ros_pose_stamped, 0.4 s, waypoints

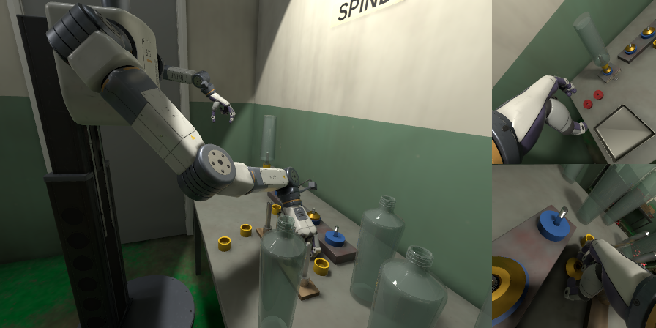R 579 -209 716, 1 -2 -100, 26 -97 2, 25, tips 16 20 106, 16 77 107, 6 44 65, -10 41 58, -21 40 53. L 360 420 1032, 0 0 -100, -100 0 0, 70, tips 15 -4 124, 23 -89 125, 7 -90 125, -10 -40 66, -21 -39 59. Base. Camera 304 -748 1166, 15 94 -30, 99 -15 4
right_pose: {position: {x: 0.5794, y: -0.2091, z: 0.7158}, orientation: {x: 0.992, y: 0.130, z: 0.002, w: 0.008}}
right_gripper: {position: 0.0250}
right_thumb: {thumb_x: 0.0159, thumb_y: 0.0203, thumb_z: 0.1062}
right_index: {index_x: 0.0161, index_y: 0.0766, index_z: 0.1071}
right_middle: {middle_x: 0.0062, middle_y: 0.0440, middle_z: 0.0655}
right_ring: {ring_x: -0.0097, ring_y: 0.0405, ring_z: 0.0584}
right_little: {little_x: -0.0213, little_y: 0.0399, little_z: 0.0531}
left_pose: {position: {x: 0.3595, y: 0.4200, z: 1.0320}, orientation: {x: 0.707, y: -0.707, z: 0.001, w: 0.000}}
left_gripper: {position: 0.0704}
left_thumb: {thumb_x: 0.0148, thumb_y: -0.0041, thumb_z: 0.1242}
left_index: {index_x: 0.0234, index_y: -0.0892, index_z: 0.1255}
left_middle: {middle_x: 0.0066, middle_y: -0.0897, middle_z: 0.1253}
left_ring: {ring_x: -0.0098, ring_y: -0.0401, ring_z: 0.0658}
left_little: {little_x: -0.0212, little_y: -0.0388, little_z: 0.0594}
base: {forward: 0.0000, left: 0.0000, turn_left: 0.000}

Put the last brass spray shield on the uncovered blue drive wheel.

right_pose: {position: {x: 0.5826, y: -0.2165, z: 0.7454}, orientation: {x: 0.991, y: 0.132, z: 0.003, w: 0.009}}
right_gripper: {position: 0.0110}
right_thumb: {thumb_x: 0.0171, thumb_y: 0.0340, thumb_z: 0.1022}
right_index: {index_x: 0.0179, index_y: 0.0634, index_z: 0.1029}
right_middle: {middle_x: 0.0062, middle_y: 0.0450, middle_z: 0.0629}
right_ring: {ring_x: -0.0097, ring_y: 0.0417, ring_z: 0.0560}
right_little: {little_x: -0.0212, little_y: 0.0407, little_z: 0.0518}
left_pose: {position: {x: 0.3595, y: 0.4195, z: 1.0324}, orientation: {x: 0.707, y: -0.707, z: 0.000, w: -0.001}}
left_gripper: {position: 0.0706}
left_thumb: {thumb_x: 0.0148, thumb_y: -0.0039, thumb_z: 0.1250}
left_index: {index_x: 0.0234, index_y: -0.0890, index_z: 0.1255}
left_middle: {middle_x: 0.0066, middle_y: -0.0902, middle_z: 0.1257}
left_ring: {ring_x: -0.0098, ring_y: -0.0400, ring_z: 0.0658}
left_little: {little_x: -0.0211, little_y: -0.0388, little_z: 0.0592}
base: {forward: -0.0003, left: -0.0001, turn_left: 0.000}
